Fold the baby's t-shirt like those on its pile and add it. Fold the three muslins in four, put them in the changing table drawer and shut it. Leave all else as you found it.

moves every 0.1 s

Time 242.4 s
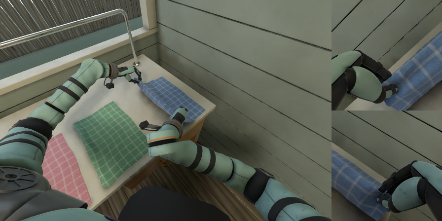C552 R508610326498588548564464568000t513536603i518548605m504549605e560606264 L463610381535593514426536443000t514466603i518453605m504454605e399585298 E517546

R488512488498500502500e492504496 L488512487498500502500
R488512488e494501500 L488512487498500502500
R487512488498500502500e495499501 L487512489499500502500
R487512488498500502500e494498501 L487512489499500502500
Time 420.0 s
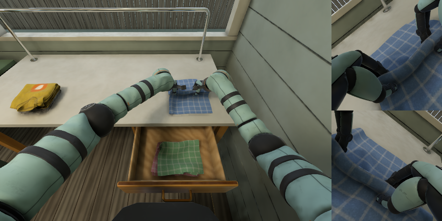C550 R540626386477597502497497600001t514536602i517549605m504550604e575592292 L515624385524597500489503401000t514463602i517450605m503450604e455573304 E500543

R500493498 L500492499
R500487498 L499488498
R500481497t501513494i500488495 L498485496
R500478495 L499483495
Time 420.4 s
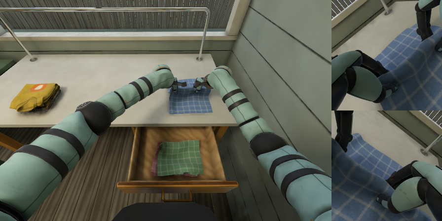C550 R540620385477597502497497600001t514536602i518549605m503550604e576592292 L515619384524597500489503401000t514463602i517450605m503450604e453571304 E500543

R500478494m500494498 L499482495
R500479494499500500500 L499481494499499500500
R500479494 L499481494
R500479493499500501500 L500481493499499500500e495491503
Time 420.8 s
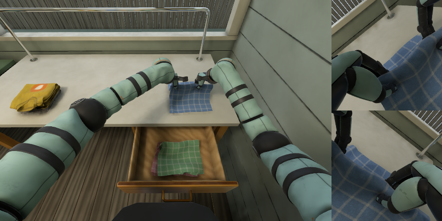C550 R541612383477597501497498600000t514536602i519549605m503549605e578590293 L515612382524597500490502401000t514463602i517450605m503450604e450569305 E500543

R499481493 L500482493498499500500
R499485494499500500500 L499485494
R500489495499500500500 L499489494
R500493496 L499493496
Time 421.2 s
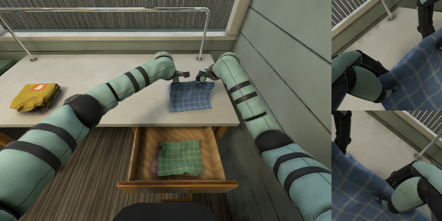C550 R541606381476597500497500600000t514536602i519549605m503549605e579590293 L515606380524597498491501400000t514463602i517451605m503450604e447567306 E500543

hold
hold
hold
hold
R499494498 L499494497
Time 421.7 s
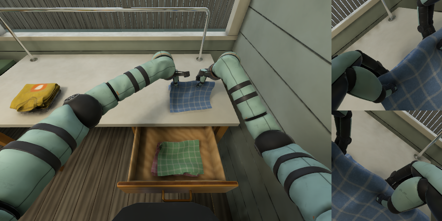C550 R541606380476597499497500600000t514536602i519549605m503549605e579589293 L515606380524597498491500400000t514463602i517451605m503450604e447567306 E500543

R499489497 L498489496
R499484494 L498485495
R499482492 L499482493
R499481491 L498480491
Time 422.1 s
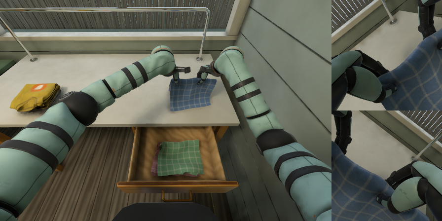C550 R541601379476597500497500600000t514536602i519549605m503549605e580588293 L515601378524597498491501400000t514463602i517451605m503450604e445565307 E500543

R499481490 L498480489
R498481488 L498482488
R498482486 L497483487
R498484484 L498484484
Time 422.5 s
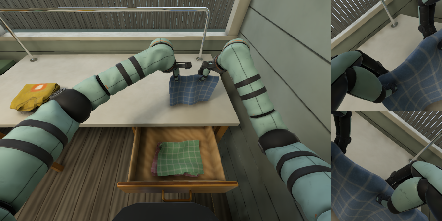C550 R540592373476597500497499600000t514536602i519549605m503549605e581588293 L514592373524597499491501400000t514463602i517451605m503450604e441563307 E500543

R499485483 L498484483
R498486482 L498486482
R497488482 L497488482
R498491485 L498491485
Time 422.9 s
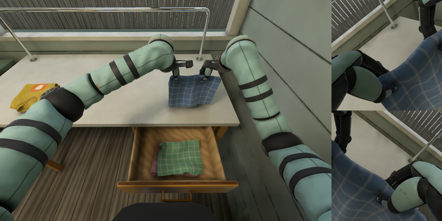C550 R539588366476597500497499600000t514536602i519549605m503549605e583588292 L513587366524597499491501400000t514463602i517451605m503450604e437562307 E500543

R499494489 L498494489
R499496494 L498496493
hold
L500498499499500500500
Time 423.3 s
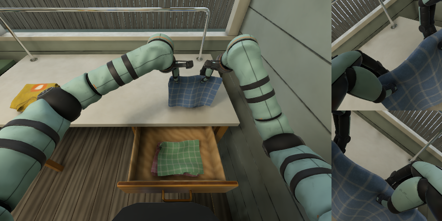C550 R539587364476597500497500600000t514536602i519549605m503549605e584589292 L513586364524597498491501400000t514463602i517451605m503450604e435562307 E500543

hold
hold
hold
hold
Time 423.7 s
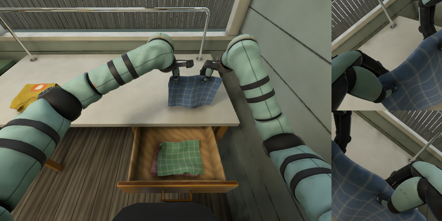C550 R539587364476597500497500600000t514536602i519549605m503549605e584589292 L513586364524597498491500400000t514463602i517451605m503450604e436561307 E500543

R499498498
L500499500
R499498498
hold
L499498498
hold
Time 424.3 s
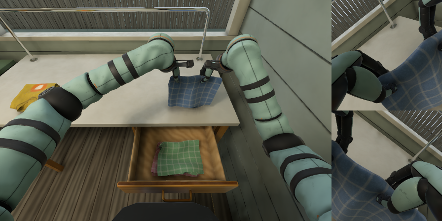C550 R539587364476597500497500600000t514536602i519549605m503549605e584589292 L513586364524597498491500400000t514463602i517451605m503450604e436561307 E500543

hold
hold
hold
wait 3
B500504500
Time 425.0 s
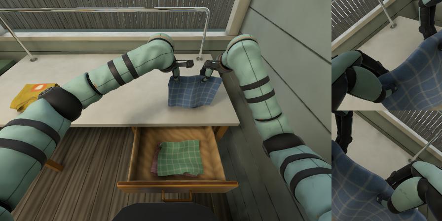C550 R539587364476597500497500600000t514536602i519549605m503549605e584589292 L513586364524597498491500400000t514463602i517451605m503450604e436561307 E500543

B500516500
B499531499
B499539499
B499537499
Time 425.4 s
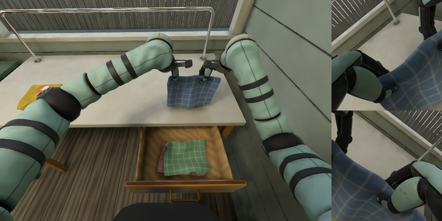C550 R538587364476597499497500600000t514536602i519549605m503549605e582588292 L512586364523597498491500400000t514463602i517451605m503450604e433562307 E500543

B499527500
R508500499500500501500
R511500499
R511500499
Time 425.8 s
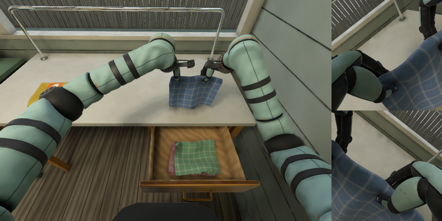C550 R541586364476597499497500600000t514536602i519549605m503549605e587589292 L515586364524597498491500400000t514463602i517451605m503450604e439561308 E500543

hold
hold
hold
hold
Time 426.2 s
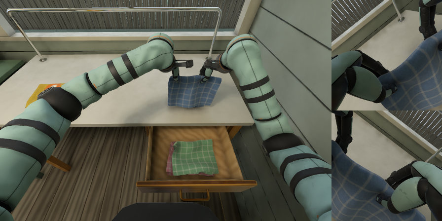C550 R539587364476597499497500600000t514536602i519549605m503549605e583589292 L513586364524597498491500400000t514463602i517451605m503450604e435561307 E500543

hold
hold
hold
hold
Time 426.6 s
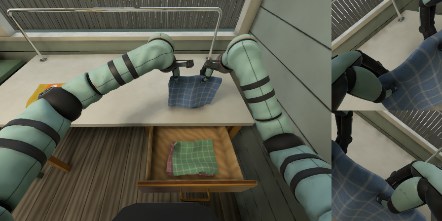C550 R539587364476597499497500600000t514536602i519549605m503549605e584589292 L513586364524597498491500400000t514463602i517451605m503450604e435561307 E500543

hold
hold
hold
hold
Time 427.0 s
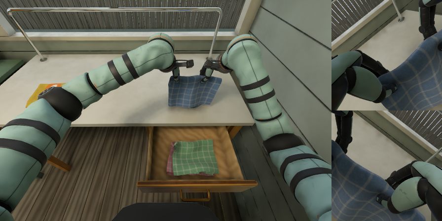C550 R539587364476597499497500600000t514536602i519549605m503549605e584589292 L513586364524597498491500400000t514463602i517451605m503450604e436561307 E500543

hold
hold
hold
hold
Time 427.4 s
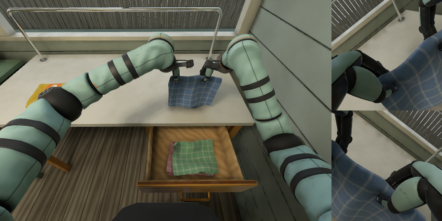C550 R539587364476597499497500600000t514536602i519549605m503549605e584589292 L513586364524597498491500400000t514463602i517451605m503450604e436561307 E500543

hold
hold
hold
hold
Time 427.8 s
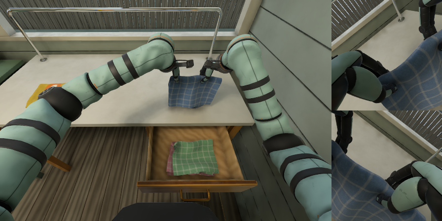C550 R539587364476597499497500600000t514536602i519549605m503549605e584589292 L513586364524597498491500400000t514463602i517451605m503450604e436561307 E500543

hold
hold
hold
hold
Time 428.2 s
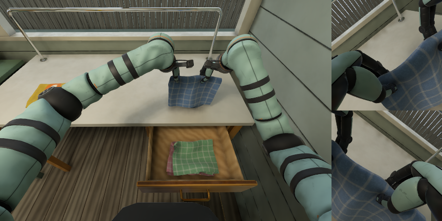C550 R539587364476597499497500600000t514536602i519549605m503549605e584589292 L513586364524597498491500400000t514463602i517451605m503450604e436561307 E500543

hold
hold
R500498492 L500498492
R501498485500500499500 L501498485
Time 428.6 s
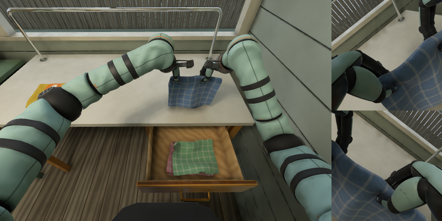C550 R539587363476597499497500600000t514536602i519549605m503549605e585589291 L513586363524597498491500400000t514463602i517451605m503450604e435561307 E500543

R502498479 L502498478i500512495
R502498474499500499500 L503498474499500500500
R503498470498500499500 L503499471498500500500
R504499469498500499500 L503499469498500500500
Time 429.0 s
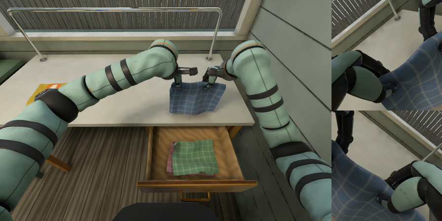C550 R540587354477597499497500600000t514536602i519549605m503549605e589591287 L514586354524597497491499400000t515463602i518451605m503450604e433562307 E500543

R504500469497500499500 L504498469498500500500
R504500469497499499500e513501491 L505499469497500500500
R504500470497499499500e513500491 L504499470497500500500
R504501471497500499500e516498490 L504500471497500500500
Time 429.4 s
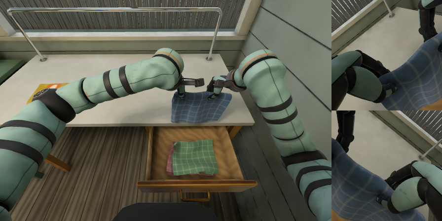C550 R542587341479598496497503600000t514536602i519549605m503549605e596592283 L516587341524597494491496400000t515463602i518451605m503450604e432562307 E500543

R504505471496500499500e516499488 L504504471496500501500
R505509471495500500500e515502486 L505508471496500501500
R506513472495500500500e514505483 L506512472496501500500
R505516474495500500500e512507482 L505515474495501500500
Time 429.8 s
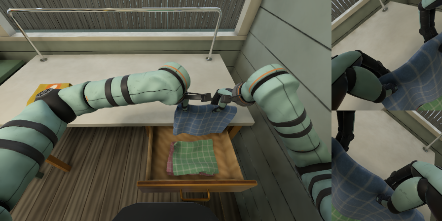C550 R545592327479597490497509600000t514536602i519549605m503549605e603593276 L519591327523597489491490401000t515463602i518451605m503450604e433563307 E500543

R504517475495499500500e509508482 L504516475495500501500
R503518476494499500500e507509481 L504518476495500501500
R503520478494500500500e504511481 L503519478495500500500
R503522480495500499500e502514479 L502521480495500500500
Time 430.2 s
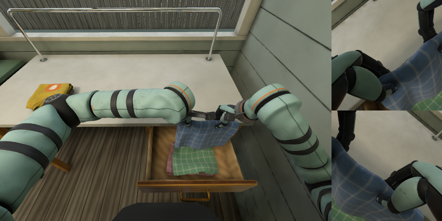C550 R547599318479596483496516599000t514536602i519549605m503549605e607598267 L521598318522596482491484402000t515463602i518451605m503450604e435567306 E500543

R502524482495500499500e499516479 L502524482495500500500
R502525483495500500500 L502525483495500500500
R502525483495500500500 L502526482495500501500
R502524482495500499500 L502524482495500501500
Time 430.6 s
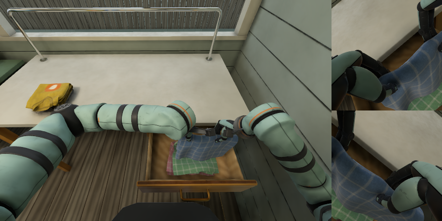C550 R548612309479595475497525597000t514536602i519549605m503549605e606604256 L522611309522594474492476403000t515464602i518451605m503450604e437574304 E500543

R502521480495500499500t501514494e498511477 L503521480494500500500
R503517478494500499500e499509478 L503518478494500500500
R503514477494500500500e502505479 L503514477495500500500
R503512478495500500500 L503512478495500500500
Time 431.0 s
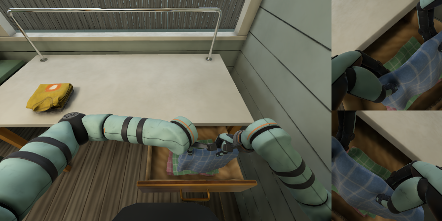C550 R549620301480593468497532595000t514536603i519549605m503549605e606608246 L523619301521592467492468406000t515464602i518451605m503450604e438580302 E500543

R503509481496500499500 L503508481496500501500
R502505486496500499500 L502505486497500501500
R501502492 L500502492498500500500
hold
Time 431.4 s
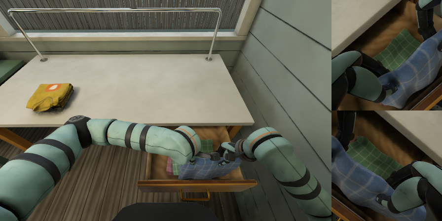C550 R551624294481591463497537593000t514536603i519549605m503549605e608608241 L525623294521590462492463407000t515464602i518451605m503450604e440582301 E500543

hold
hold
hold
R499498499
hold
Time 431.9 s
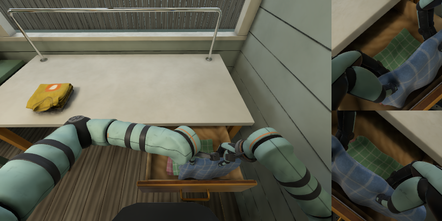C550 R551624293481591463497538593000t514536603i519549605m503549605e608608241 L525623294521590462492463408000t515464602i518451605m503450604e440582301 E500543

hold
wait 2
R499502501501500500500 L499503501
R499507504 L499507504501500500500
R499511507502500500500e486512492 L499511507502500500500
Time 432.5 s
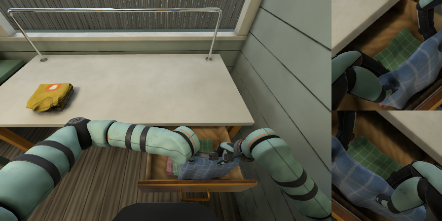C550 R551627295480591463497537593000t514536603i519549605m503549605e607609240 L525625295521590463492463407000t515464602i518451605m503450604e440584300 E500543

R499513509503500500500e483514490 L499513509503500499500
R499513512504500500500 L498514512504500499500
R499513515505500500500 L498513515505500500500
R500513517505500500500 L499513517505500500500
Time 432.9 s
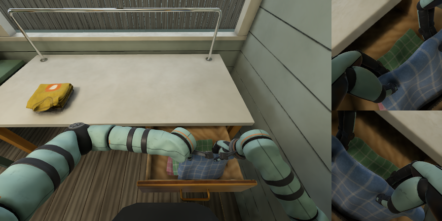C550 R551633301480593469497531595000t514536603i519549605m503549605e600614237 L525632302521592468492469405000t515464602i518451605m503450604e439587298 E500543

R500513518506500500500 L500513518505500499500
R499513517506500500500 L499513517506500499500
R499514516506500500500 L499513516506500499500
R499514516506500500500 L499514516506500499500
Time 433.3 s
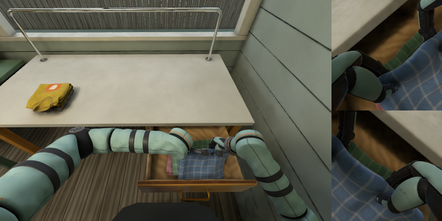C550 R551640310480595476496524597000t514536603i519549605m503549605e596617236 L525639310522594475491477403000t515464602i518451605m503450604e438590296 E500543

R499514516506500500500 L499514516506500499500
R499513516506501500500 L499514515506500499500
R500514515507501500500 L499515515506500500500
R500514515508500500500 L499514515507500500500
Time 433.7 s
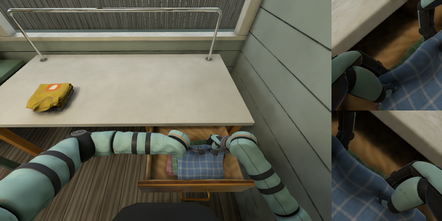C550 R551647317480597485497514599000t514536603i519549605m503549605e594618236 L525646317522596484491485402000t515464602i518451605m503450604e438592295 E500543

R499514514508500500500 L499513515508500499500
R499513513508500500500 L499513513508500499500
R499512512508500500500 L499512512508500499500
R499509510507500500500 L499509510507500499500
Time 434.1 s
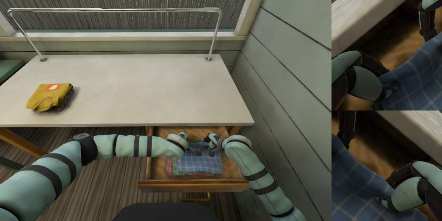C550 R551654324479598496496503600000t514536603i519549605m503549605e592619236 L525652324523597495491497400000t515463602i518451605m503450604e439594293 E500543

R499506507505500501500 L499506507505500499500
R500503503
R500500500501500500500
hold
L499499499
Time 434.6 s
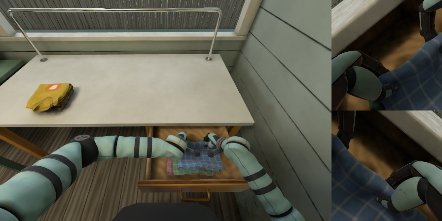C550 R551655325479598499496500600000t514536603i519549605m503549605e592619235 L525653325524597498491500400000t515463602i518451605m503450604e439595292 E500543

hold
hold
R499498500
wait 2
R499499499
hold
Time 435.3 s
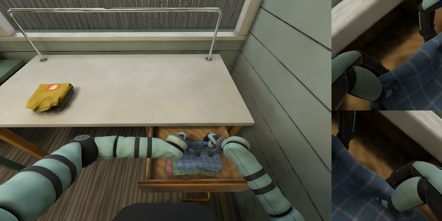C550 R551655325479598499496500600000t514536602i519549605m503549605e592619235 L525653325524597498491500400000t515463602i518451605m503450604e439595292 E500543

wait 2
R499498500 L500498500501500500500
R499499500501500500500 L500499500
R499499501502500500500t500509496i498492497m501496498 L499499501502500500500t500492497i499509497m501503499
R500499501503500500500t499498500i499498499m500500499 L499499501503500500500t499503500i499502499m500499500
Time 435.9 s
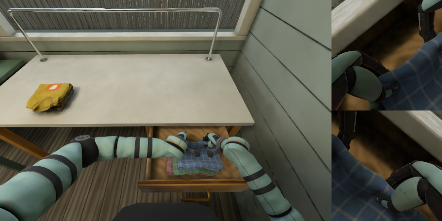C550 R551656326479598500496499600000t514536602i519549605m503549605e592619235 L525654326524597499491501400000t515464602i518451605m503450604e439595292 E500543

R500499502504500500500t498489502i499505501m500505501 L499499502504500499500t498511502i500496500m500496501
R499499503505500500500i500504501m500504501 L499500503505500499500m500497501
R499499504506500500500t499486502i500509501m500508501 L499500504505500499500t499514502i500490501m500493501
R499499505506500500500t500496501i500502500m500502500 L500499505506500499500t499506501i500496501m500497500
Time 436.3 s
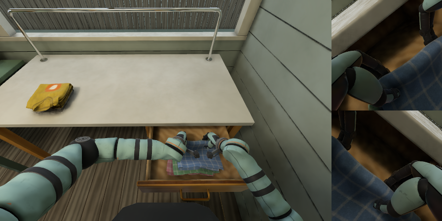C550 R551656328479597508496491600016t512525604i518554606m503554606e591619234 L525654328525597506491508401016t513475604i518446605m503446605e439596291 E500543

R500498506507500500500t500494500i500506500m500506500 L499498506507499500500t500508500i500493500m500493500
R500498506508500500500t500499500i500501500m500501500 L499499506507499500500t500501500i500499500m500498500e502500501
R499499506507500500500t500494500i500506500m500506500 L500499505507500499500t500506500i500494500m500494500
R499499505505500500500t500494500i500506500m500505500 L500498504505500499500
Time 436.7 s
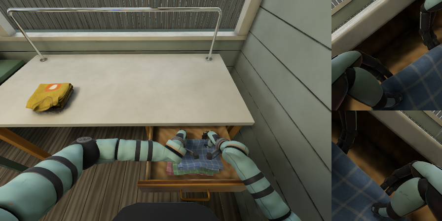C550 R551656331479596517496481598025t512520605i518558606m503559606e591620233 L525654331525595516491519402027t513480605i518440605m503440605e440597291 E500543

Ri500505500 L499498502503500500500
hold
hold
hold
hold
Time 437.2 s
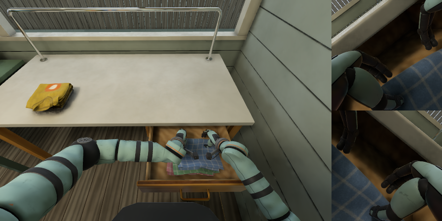C550 R551656332479596519496479598035t512515605i518563606m503563606e591620233 L525654332525595518491521403035t512484605i518437605m503437605e440597291 E500543

R499492496 L499493496
R499484493 L499486493499500500500t500501500i500499500m500499500
R499477489501500500500 L500479489
R500472487502500500500t500501500i500499500m500499500 L499473487499500500500t500502500m500498500e494495503
